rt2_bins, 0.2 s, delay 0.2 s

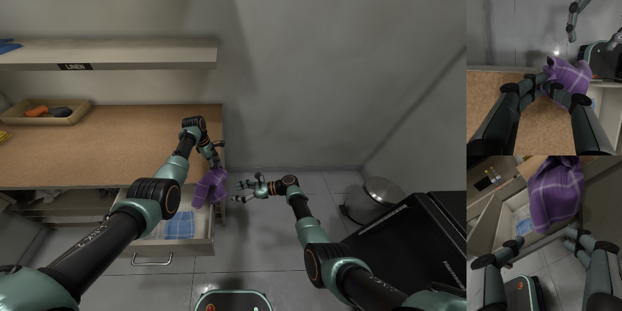R 541 -18 759, 11 91 -39, 90 -26 -34, 63, tips 0 -41 146, 12 40 146, -12 40 147. L 646 80 825, -3 -28 -96, -100 -2 4, 0, tips 0 6 146, 12 -4 148, -12 -4 146. Base. Head 0 48. Camera 133 0 1465, 67 0 -74, 0 -100 0

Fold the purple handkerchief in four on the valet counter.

0 128 128 128 128 128 128 126 128 128 128 128 128 128 128 128 128 129 132 129 128 128 128 255 128 128 128 128 128 128 128 128 128 128 128 128 128 128
